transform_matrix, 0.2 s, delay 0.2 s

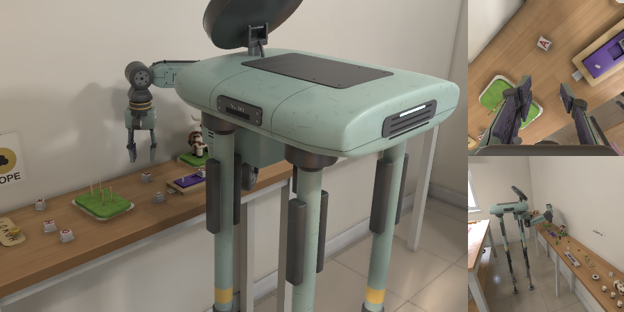R 569 68 982, 4 1 -100, -65 -76 -4, 45. Base. Camera -626 729 1554, 70 -60 -40, -65 -76 0
matrix: 0.758 -0.651 0.044 0.569 -0.651 -0.759 0.010 0.068 0.027 -0.037 -0.999 0.982; gripper: 0.045
base: 0.000 0.000 0.000

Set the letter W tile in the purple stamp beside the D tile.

matrix: 0.989 -0.117 0.086 0.608 -0.120 -0.993 0.024 0.181 0.083 -0.034 -0.996 0.982
